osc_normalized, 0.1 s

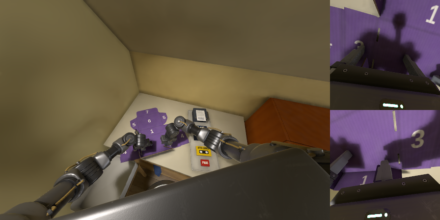R 441 -103 28, -3 21 -98, 4 -98 -21, 0. L 473 69 16, 21 1 -98, 5 -100 0, 110. Base. Camera 119 -17 876, 61 -15 -78, -24 -97 0

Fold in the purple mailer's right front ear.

[0.046, -0.109, 0.060, -0.006, -0.038, -0.005, 0.99, 0.000, 0.000, 0.000, 0.000, 0.000, 0.000, -0.99, 0.000, 0.000, 0.000]
